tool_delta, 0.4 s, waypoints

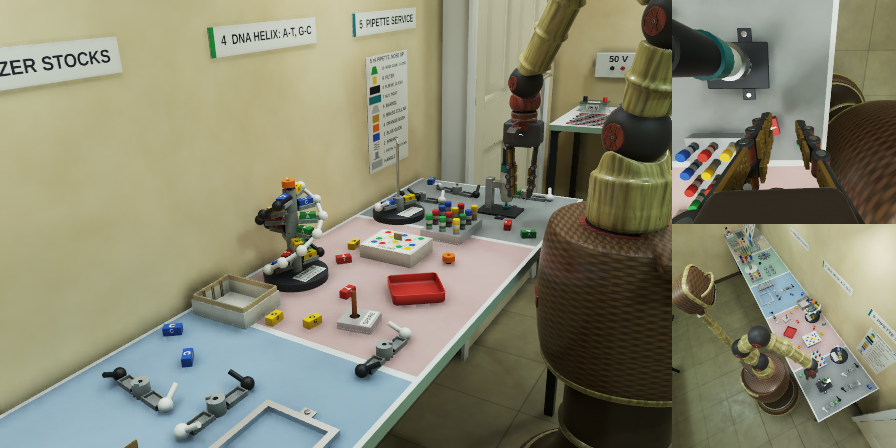R 461 497 1514, 1 100 0, 84 -1 -54, 32. Base. Camera 603, -2 35 94, 100 5 0

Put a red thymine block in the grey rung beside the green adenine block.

R472479549502499479500 B500500500
